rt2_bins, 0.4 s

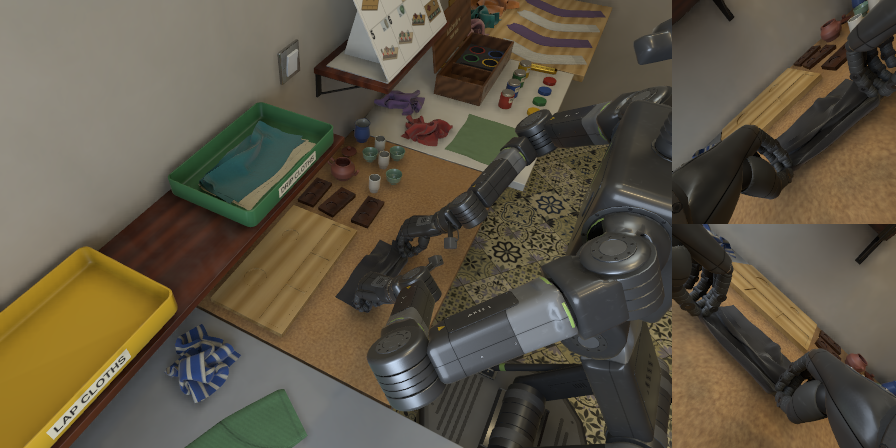R 406 -58 33, 8 4 -100, 98 17 9, 0, tips 16 44 122, 21 57 125, 4 54 125, -12 52 122, -28 54 109. L 416 131 34, 8 -4 -100, -98 18 -9, 0, tips 16 -43 123, 21 -56 125, 4 -55 124, -13 -52 122, -28 -54 109. Base. Camera 142 795 1047, 35 -60 -72, -87 -50 0

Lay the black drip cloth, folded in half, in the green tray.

0 132 128 138 128 128 128 255 128 129 128 128 127 127 128 128 128 128 127 128 128 127 128 131 127 137 128 128 126 255 128 126 128 128 128 128 128 128 128 128 128 128 128 129 128 128 128 128
